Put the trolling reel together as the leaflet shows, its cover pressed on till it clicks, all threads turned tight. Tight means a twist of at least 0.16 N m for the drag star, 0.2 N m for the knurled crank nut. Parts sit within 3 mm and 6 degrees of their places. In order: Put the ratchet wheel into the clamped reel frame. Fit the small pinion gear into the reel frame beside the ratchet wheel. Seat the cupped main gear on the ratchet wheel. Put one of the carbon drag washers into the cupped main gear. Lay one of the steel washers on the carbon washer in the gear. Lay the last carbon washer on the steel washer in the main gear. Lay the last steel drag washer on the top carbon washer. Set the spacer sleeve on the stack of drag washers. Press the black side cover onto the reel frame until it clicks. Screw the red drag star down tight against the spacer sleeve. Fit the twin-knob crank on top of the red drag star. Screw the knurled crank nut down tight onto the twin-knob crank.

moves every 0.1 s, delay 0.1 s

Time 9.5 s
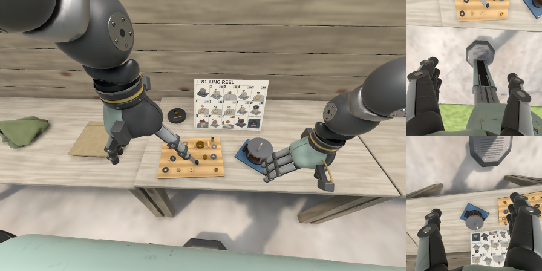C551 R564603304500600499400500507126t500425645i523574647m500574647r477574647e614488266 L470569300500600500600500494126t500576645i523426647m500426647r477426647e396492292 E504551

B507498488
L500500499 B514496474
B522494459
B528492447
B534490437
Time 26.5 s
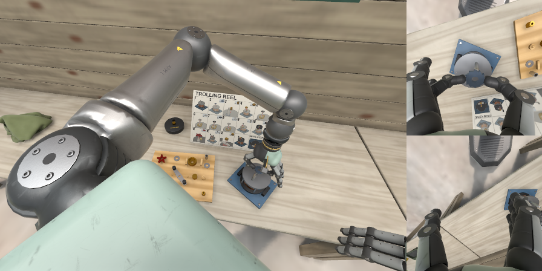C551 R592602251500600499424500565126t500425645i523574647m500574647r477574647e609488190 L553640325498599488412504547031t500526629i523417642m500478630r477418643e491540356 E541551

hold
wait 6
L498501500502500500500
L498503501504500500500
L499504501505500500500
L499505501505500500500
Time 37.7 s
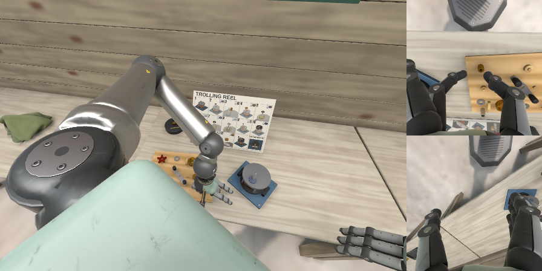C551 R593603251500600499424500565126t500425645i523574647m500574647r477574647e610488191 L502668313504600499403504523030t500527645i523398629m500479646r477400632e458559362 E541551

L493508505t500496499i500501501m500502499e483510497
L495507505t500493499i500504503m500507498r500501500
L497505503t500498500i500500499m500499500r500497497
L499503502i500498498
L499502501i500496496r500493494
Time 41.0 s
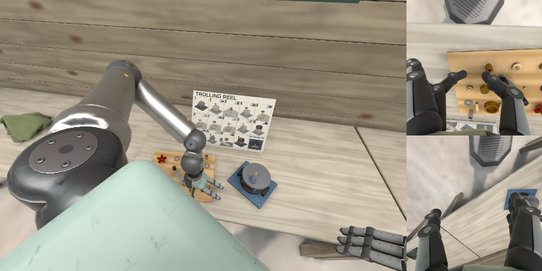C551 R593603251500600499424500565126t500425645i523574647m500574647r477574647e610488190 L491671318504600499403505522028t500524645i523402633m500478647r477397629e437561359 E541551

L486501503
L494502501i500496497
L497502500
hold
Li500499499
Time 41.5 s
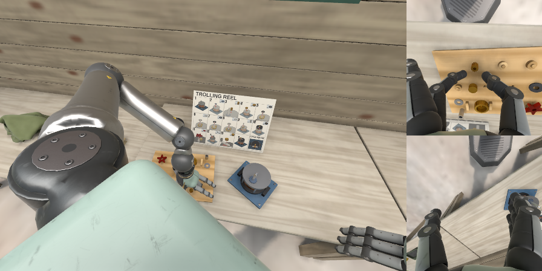C551 R593603251500600499424500565126t500425645i523574647m500574647r477574647e610488191 L484672320504600499403505522028t500524645i523399630m500478647r477397629e427561356 E541551

hold
hold
hold
hold
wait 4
L500505499
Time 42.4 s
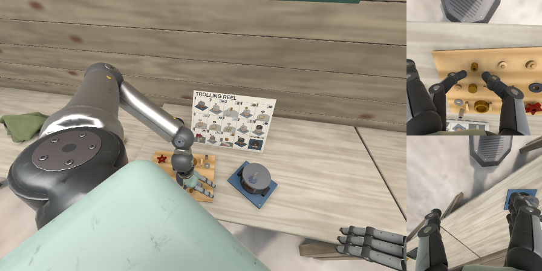C551 R593603251500600499424500565126t500425645i523574647m500574647r477574647e610488191 L484672320504600499403504522028t500524645i523398629m500478647r477397629e427562356 E541551

L501510499
L501514499
L500515499t500499500m500502500
L499512499t500495500m500505500
L500507499
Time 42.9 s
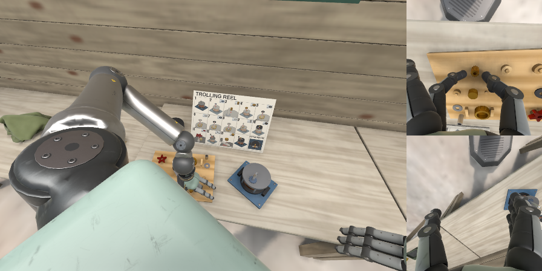C551 R593603251500600499424500565126t500425645i523574647m500574647r477574647e610488191 L484677320504600499403504522028t500524645i523398629m500478647r477397629e429565356 E541551

Lm500505500
Lt500496500m500505500
Lt500496500m500505500
Lt500496500m500505500
Lt500496500m500505500
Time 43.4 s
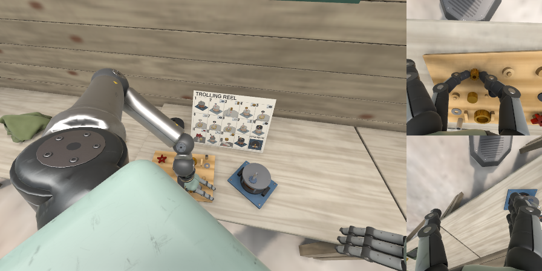C551 R593603251500600499424500565126t500425645i523574647m500574647r477574647e610488191 L484679320504600499403504522015t500518645i523398629m500485647r477397629e429566356 E541551

Lt500499500m500504499
Lt500495498i500503503m500509496r500503503
Lt500491496i500506505m500515493r500505504
Lt500490495i500506505m500516492r500506505
Lt500489496i500506505m500516493r500506505
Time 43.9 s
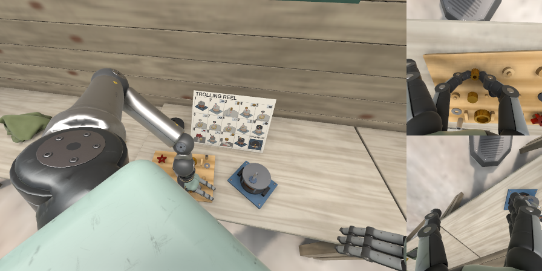C551 R593603251500600499424500565126t500425645i523574647m500574647r477574647e610488191 L484679320504600499403504522010t500516645i523400631m500488646r477399631e429566356 E541551

Li500506505r500506505
Li500506505r500507505
L499498499i500506504r500507505
L499492499i500504503r500507504
L501482500i500503502r500507504
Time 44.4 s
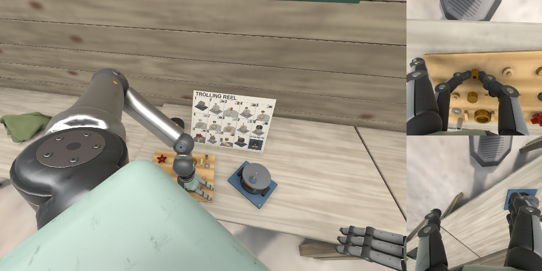C551 R593603251500600499424500565126t500425645i523574647m500574647r477574647e610488191 L484679320504600499403504522009t500515645i523409639m500488646r477409638e429565356 E541551

L504469500i500503502r500507504
L510458500500499501500i500501501r500507504e508480507
L523454502500498501500i500501500r500507504e526478511
L536455504500497501500e539478514
L544458505500496501500
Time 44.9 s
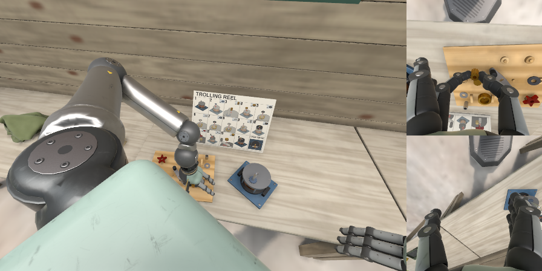C551 R593603251500600499424500565126t500425645i523574647m500574647r477574647e611488191 L490662321504600499402505520009t500515645i523412640m500488646r477419644e432558359 E541551

L548461506500496500500
L549465506500495500500
L550468506500495500500e551468502
L553472507500495500500e552468498
L556475508500495500500e549477495
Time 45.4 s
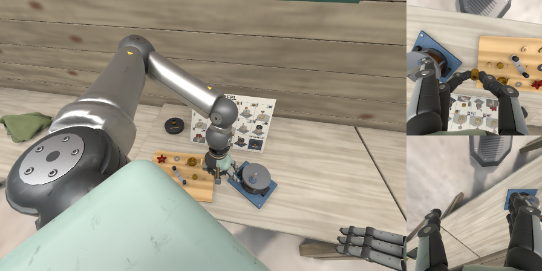C551 R593603251500600499424500565126t500425645i523574647m500574647r477574647e610488190 L515642324504600499401504512009t500515645i523417644m500488646r477422645e457544363 E541551

L557481507500495500500e548482492
L557489507500495499500e549483488
L556501507500495499500e549493486
L551512507501495499500
L537525505501496500500
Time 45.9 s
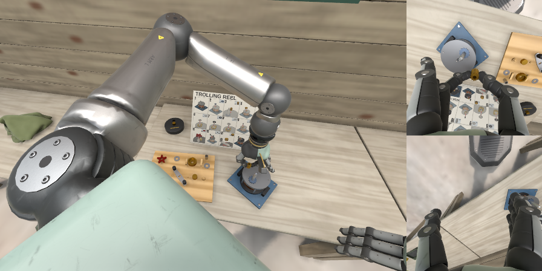C551 R592603251500600499424500565126t500425645i523574647m500574647r477574647e610488191 L547634329504600500400504502009t500515645i523417644m500488646r477422645e483534358 E541551

L524532504
L511531502500499499500
L503525501
L499517500
L498511500
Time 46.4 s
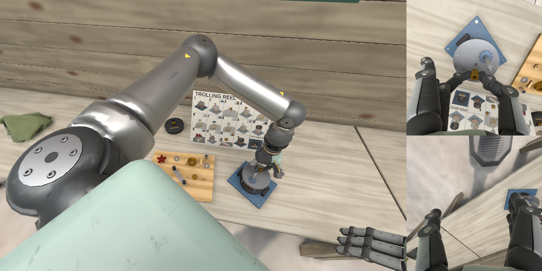C551 R592603251500600499424500565126t500425645i523574647m500574647r477574647e609488190 L559649331503600500400503498009t500515645i523417644m500488646r477422645e495544354 E541551

L499505500
hold
hold
hold
hold
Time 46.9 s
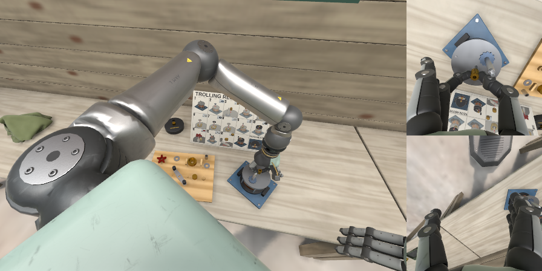C551 R592603251500600499424500565126t500425645i523574647m500574647r477574647e610488190 L559652332504600500400504498009t500515645i523417644m500488646r477422645e496546354 E541551

hold
hold
hold
L498499500
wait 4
L499499499
hold
hold
hold
L498500500500499500500
L498502500501498500500
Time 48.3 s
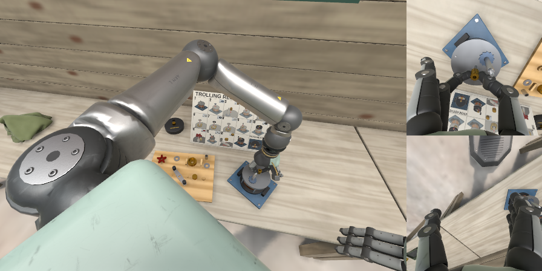C551 R592603251500600499424500565126t500425645i523574647m500574647r477574647e610488190 L559652332504600500400504498009t500515645i523417644m500488646r477422645e495546354 E541551

L498504500502497500500
L498504500
L499504500
L499504500
L498505499
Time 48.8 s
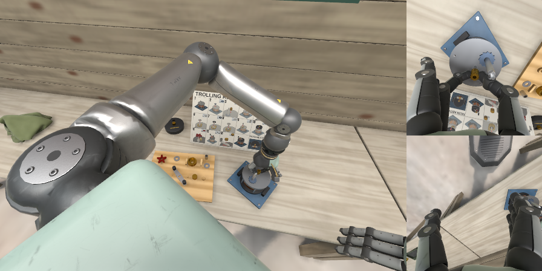C551 R592603251500600499424500565126t500425645i523574647m500574647r477574647e610488190 L559654332504600502400504495009t500515645i523417644m500488646r477422645e496548354 E541551

L498505499
L499504500
L499504500
L499504499
L499504499
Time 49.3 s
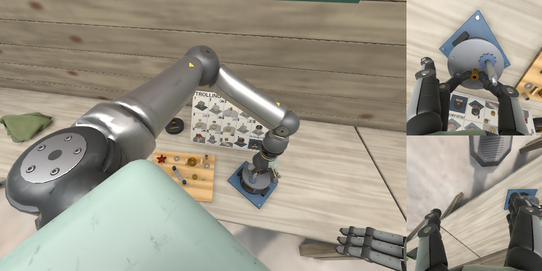C551 R592603251500600499424500565126t500425645i523574647m500574647r477574647e610488190 L559657332504600502400504495009t500515645i523417644m500488646r477422645e497549354 E541551

L498504499
L498503499
Lt500495498i500497498m500508497
L499501499t500501500i500499500m500501500
Lm500499500
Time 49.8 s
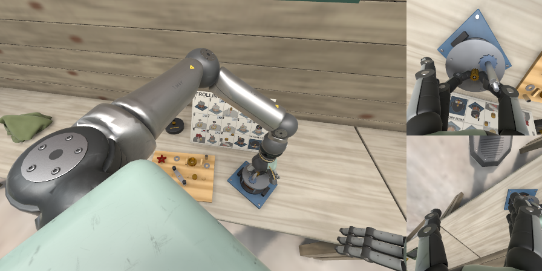C551 R592603251500600499424500565126t500425645i523574647m500574647r477574647e610488190 L559659332504600502400504495010t500515645i523417644m500488646r477422645e497551354 E541551

Lt500501500
Lt500501500m500500499
Lt500502500m500499499r500498499
Lt500506500i500495497m500494499r500493496
L499499499t500508500i500489493m500493500r500486492
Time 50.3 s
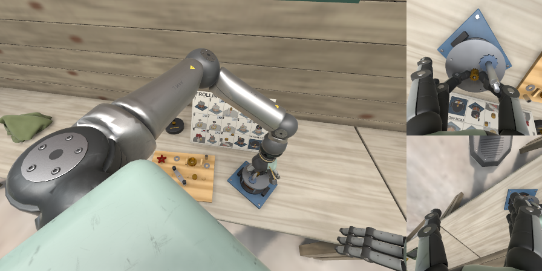C551 R592603251500600499424500565126t500425645i523574647m500574647r477574647e610488190 L559659332504600502400504495013t500516644i523417644m500486646r477421645e497551354 E541551

Lt500508501i500487491m500495501r500483490
Lt500508501i500492495r500487491
Li500491493r500489492
Lt500505501i500492493r500493494
Lt500504501m500501500r500494495
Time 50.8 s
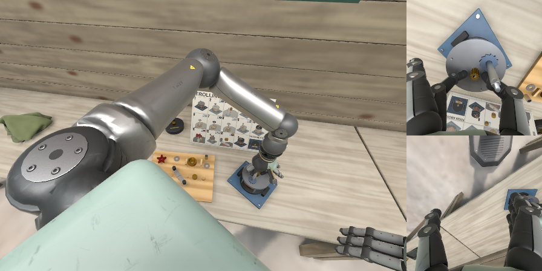C551 R592603251500600499424500565126t500425645i523574647m500574647r477574647e610488190 L559659332504600502400504495026t500523644i523405635m500480647r477403634e497551353 E541551

L499497499t500508501m500496500
L499490499t500511500i500496497m500493499
L496481500500499500500t500514500m500489500
L488476504500496500500i500497497m500488500
L477478508500492500500i500499499m500488500
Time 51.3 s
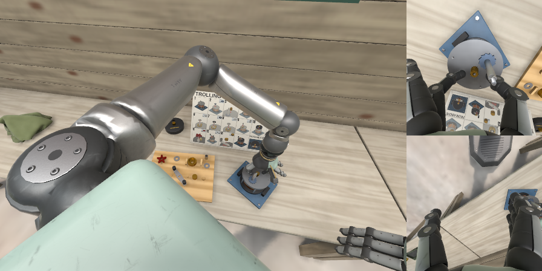C551 R592603251500600499424500565126t500425645i523574647m500574647r477574647e609488190 L558655332503600502400504495042t500534645i523398630m500474646r477398629e496549354 E541551

L460487514500487500500t500502500
L448497519499483500500e453497515
L443505522499481500500
L443510521499480500500
L443514519499480501500
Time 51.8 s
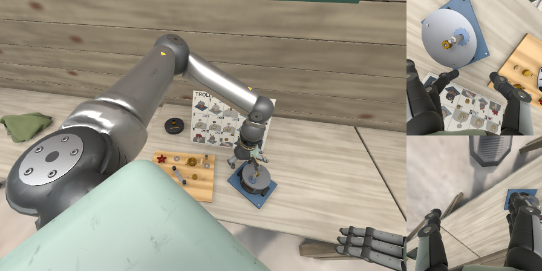C551 R592603251500600500424500565126t500425645i523574647m500574647r477574647e610488190 L537650340503600503405504470059t500540645i523397629m500463647r477398629e474546361 E541551

L445515519500481501500e447508503
L446517519500481500500e449507498
L446519519500481500500e449507495
L447520518500482500500
L452520517500484501500
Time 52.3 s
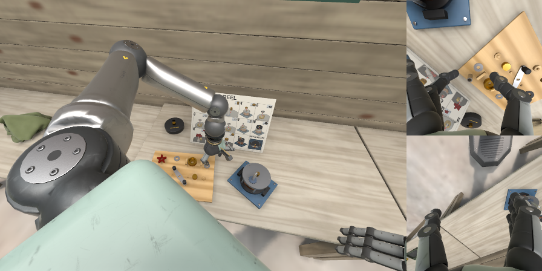C551 R592603251500600499424500565126t500425645i523574647m500574647r477574647e610488190 L507659350502600503422503437059t500539645i523397629m500463647r477398629e444550362 E541551

L459518514499486501500
L466517512500488500500
L474515509500491500500
L481512506500494500500
L490508502500496500500
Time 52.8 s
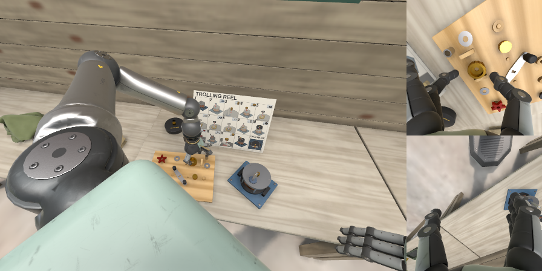C551 R593603251500600499424500565126t500425645i523574647m500574647r477574647e610488190 L487669358501600502440502420059t500539645i523397629m500463647r477398629e426554356 E541551

L495505501
L499502500
hold
hold
hold
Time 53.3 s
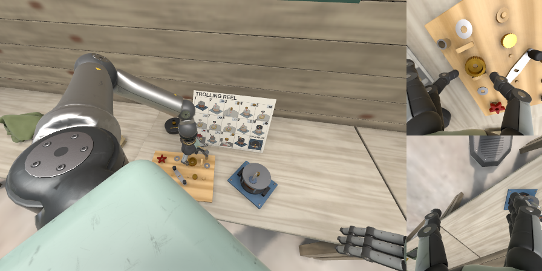C551 R593603251500600499424500565126t500425645i523574647m500574647r477574647e610488190 L484672359501600502443502418059t500539645i523397629m500463647r477398629e424555356 E541551

hold
hold
L501499498
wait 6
L499505499
L499510498501500500500
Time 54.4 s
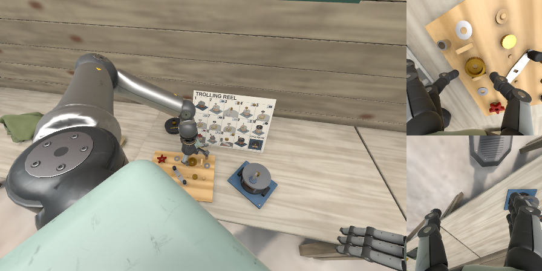C551 R593603251500600499424500565126t500425645i523574647m500574647r477574647e610488190 L484672358501600502443502418059t500539645i523397629m500463647r477398629e425555356 E541551

L499513498e509503503
L499514498t500498500m500502500
L499511499t500495500m500505500
L499507499
L500503499t500495500m500505500
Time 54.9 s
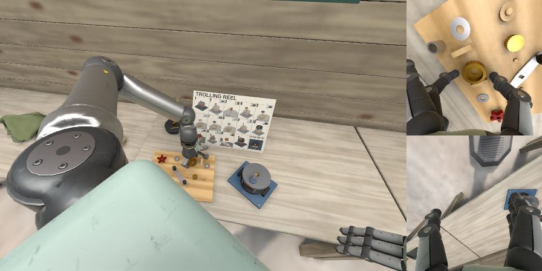C551 R593603251500600499424500565126t500425645i523574647m500574647r477574647e610488190 L483679358500600503443502418057t500538645i523397629m500464647r477398629e427558357 E541551

Lt500495500m500505500
Lt500495500m500505500
Lt500495500m500505500
Lt500494500m500499500
Lm500499500
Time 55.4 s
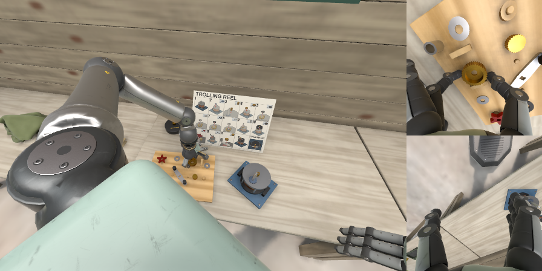C551 R593603251500600499424500565126t500425645i523574647m500574647r477574647e610488191 L483680358501600502443502418046t500533645i523397629m500470647r477398629e428558357 E541551

Lt500497499m500504499
Lt500492498i500504503m500513497r500503503
Lt500488497i500506505m500520495r500506505
Lt500486496i500506505m500520494
Lt500485496i500506505r500506505
Li500506505m500519495r500506505
L500498499i500507505r500506505
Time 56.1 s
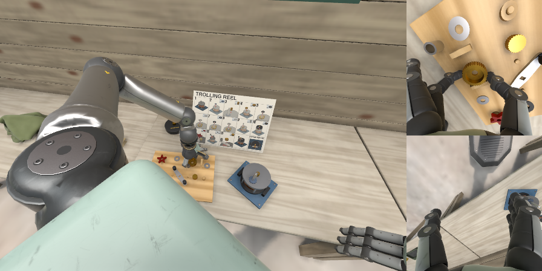C551 R593603251500600499424500565126t500425645i523574647m500574647r477574647e610488191 L483680358501600502443502418042t500531645i523403634m500472646r477403634e428558357 E541551

L500491499i500507504r500506504
L501482499i500507504m500520494r500504503
L510469495500505500500i500507504r500503502
L520459489500511500500i500507504r500504502
L532457483500517500500i500507504r500501501
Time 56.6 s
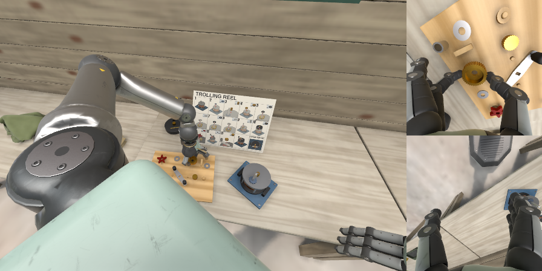C551 R593603251500600499424500565126t500425645i523574647m500574647r477574647e610488190 L485673357501600502441502420042t500531645i523413641m500472647r477410639e426555356 E541551

L541460480500521501500i500506503r500502501e535485512
L545464478500524501500r500503502e544483513
L548466477500526501500r500502501e549483511
L547470476500526501500e551486508
L548472475500526500500e554484504
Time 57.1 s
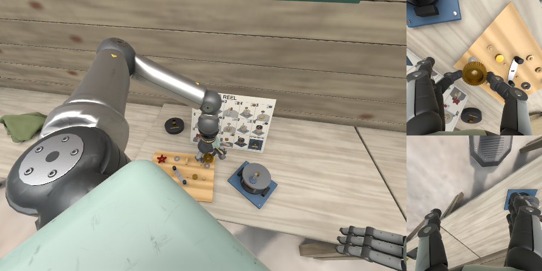C551 R593603251500600499424500565126t500425645i523574647m500574647r477574647e610488190 L507652348501600502414502449042t500531645i523421645m500472647r477414642e443547362 E541551

L550474475500527500500i500501500r500502501e555485501
L550476475500527500500e555486497
L549480475499527500500e555486492
L547484476499526500500
L542489479500523500500r500502501
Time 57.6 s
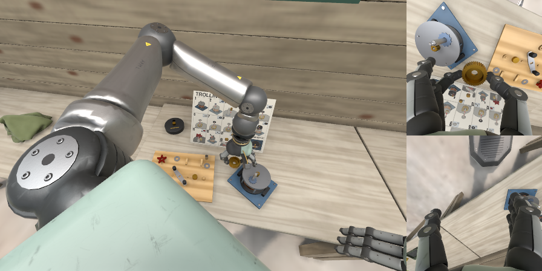C551 R592603251500600499424500565126t500425645i523574647m500574647r477574647e610488191 L534640335501600501400501498042t500531645i523422645m500472647r477416643e472539361 E541551

L537493482500520500500
L528500486500515500500
L520506490500511499500
L510508494499507499500
L503507498
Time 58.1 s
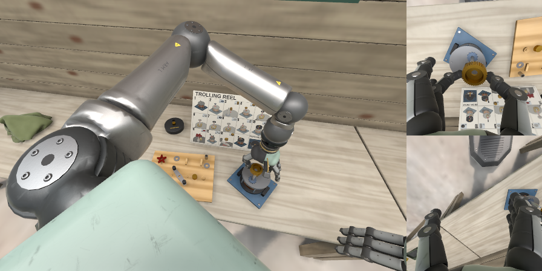C551 R592603251500600499424500565126t500425645i523574647m500574647r477574647e609488191 L552638327501600501405501531042t500531645i523422645m500472647r477418643e491538356 E541551

hold
hold
hold
L499499499
hold
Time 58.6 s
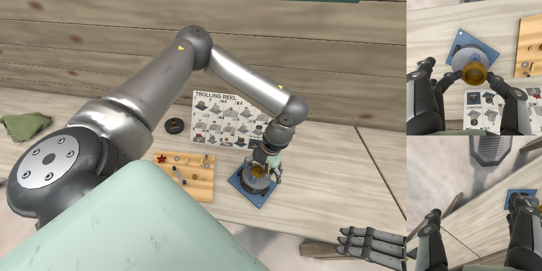C551 R592603251500600499424500565126t500425645i523574647m500574647r477574647e610488190 L553640326501600500406501534042t500531645i523422645m500472647r477418644e492539355 E541551

hold
hold
hold
L498499500
L497499500
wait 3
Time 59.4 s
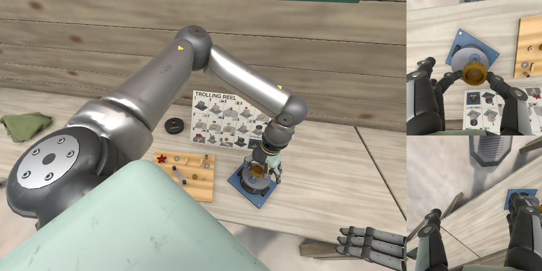C551 R592603251500600499424500565126t500425645i523574647m500574647r477574647e610488190 L553640326501600500406501533042t500531645i523422645m500472647r477418644e492539356 E541551

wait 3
L499500500
L499501500500500499500
L499503500
L498504500
L498504500
L499504500e501500500
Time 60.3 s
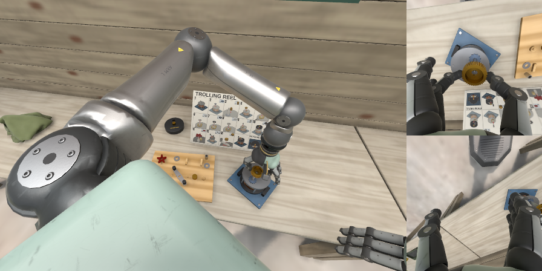C551 R592603251500600499424500565126t500425645i523574647m500574647r477574647e610488190 L553642326502600500406502534042t500531645i523422645m500472647r477418644e492540356 E541551

L499504500
L499504499
L499504499
L499504500
L499505500
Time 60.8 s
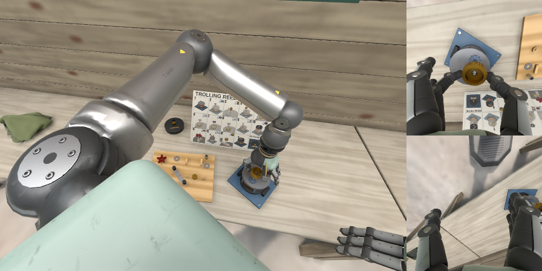C551 R592603251500600499424500565126t500425645i523574647m500574647r477574647e610488190 L553645327502600500406502534042t500531645i523422645m500472647r477418644e492541356 E541551

L499505499
L498504499
L498504500
L499504500
L499504500
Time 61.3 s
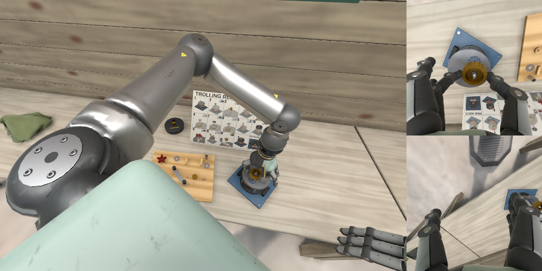C551 R592603251500600499424500565126t500425645i523574647m500574647r477574647e610488190 L553648327502600500406502533041t500531645i523422645m500472646r477418644e493543356 E541551

L499505499
L499505499
L499504500
L499504500
L499504499
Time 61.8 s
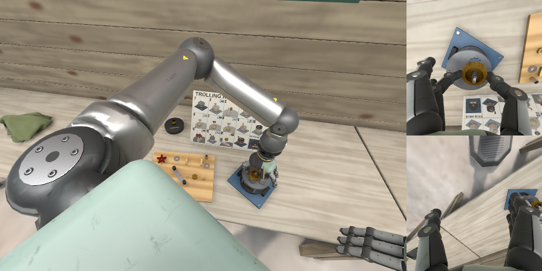C551 R592603251500600499424500565126t500425645i523574647m500574647r477574647e610488190 L553651327502600500406502534041t500531645i523422645m500472646r477418644e493545355 E541551

L498504500
L499504500
L499505500
L499505499
L499504499
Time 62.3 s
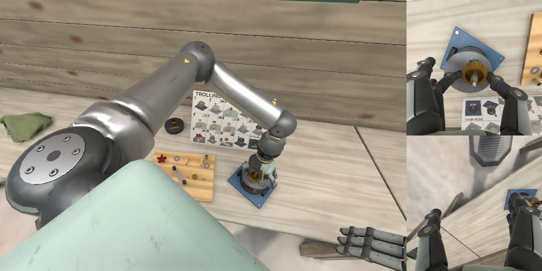C551 R592603251500600499424500565126t500425645i523574647m500574647r477574647e610488190 L553654327502600500406502534041t500531645i523422645m500472646r477418644e494547355 E541551

L499504500
L499504500
L499504500
L499504500
L499504500
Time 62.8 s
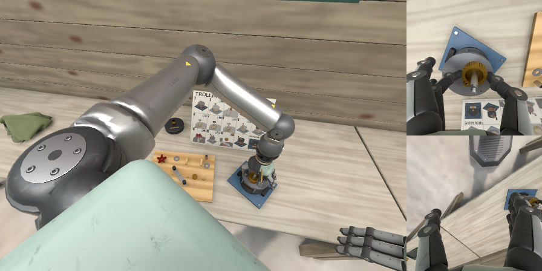C551 R592603251500600499424500565126t500425645i523574647m500574647r477574647e610488190 L553657327502600500406502534041t500531645i523422645m500472646r477418644e494549355 E541551

L498503499
L498502499t500493499m500511497
L499501500t500501500m500501500
L499500500m500499500
hold
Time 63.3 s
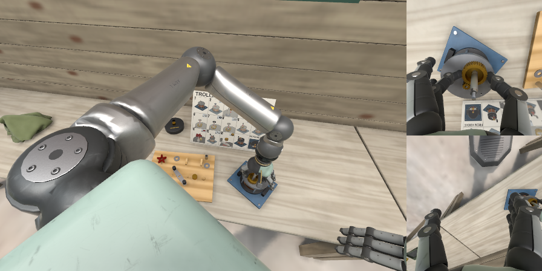C551 R592603251500600499424500565126t500425645i523574647m500574647r477574647e610488190 L553659327502600500406502534044t500532645i523422645m500471647r477418644e494550355 E541551

Lt500501500m500499500
Lm500499500
Lt500505500i500498499m500495500r500499499
Li500488494r500490493
Lt500503500i500483491r500487492
Lr500485490
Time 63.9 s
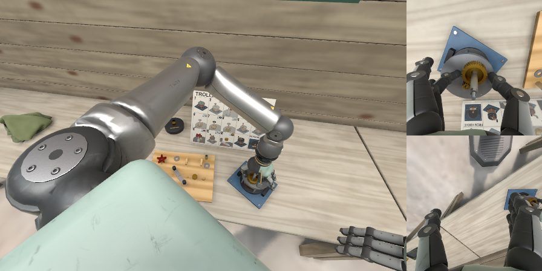C551 R592603251500600499424500565126t500425645i523574647m500574647r477574647e610488190 L553659327502600500406502534053t500536645i523416642m500466647r477414641e494550355 E541551

Li500488491r500489492
Lr500492494
L499498499i500494495
L499496499i500495496r500497497
L499494499i500496497r500499499e502495500
